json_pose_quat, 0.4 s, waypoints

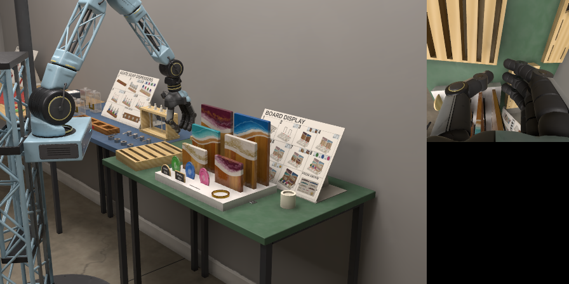R 558 326 160, 14 9 -99, 82 55 17, 18, tips 0 -21 176, 30 20 178, 0 20 178, -30 20 178. Base. Camera 459 -2060 812, 10 95 -29, 99 -10 0
{"arm": {"position": [0.558, 0.326, 0.160], "rotation": [0.040, 0.466, 0.881, 0.074], "gripper": 0.018, "thumb": [0.000, -0.021, 0.176], "index": [0.030, 0.020, 0.178], "middle": [0.000, 0.020, 0.178], "ring": [-0.030, 0.020, 0.178]}, "base": [0.000, 0.000, 0.000]}

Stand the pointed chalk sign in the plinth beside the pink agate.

{"arm": {"position": [0.603, 0.467, 0.135], "rotation": [0.040, 0.466, 0.881, 0.073], "thumb": [0.000, -0.022, 0.175]}}
